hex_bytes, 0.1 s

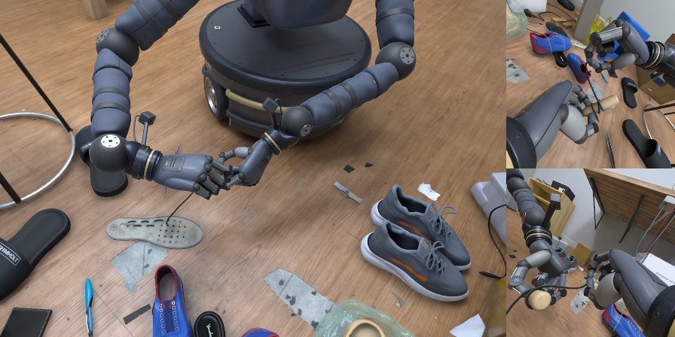R -25 546 402, 65 76 -1, 74 -64 -21, 0, tips 18 40 107, 22 51 108, 7 45 64, -10 43 57, -22 41 52. L -50 604 490, -88 44 14, 5 -22 97, 6, tips 17 -32 106, 18 -61 108, 6 -45 63, -10 -42 56, -22 -42 51. Camera 765, 5 77 64, 100 -7 0

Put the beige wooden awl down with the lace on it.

81A6CF7FE7AC7BF77EFF28008008007F97F07FF8008008008008008008008008007E08348127F07EA80DFFF800800800800800800800800800800800800800800800
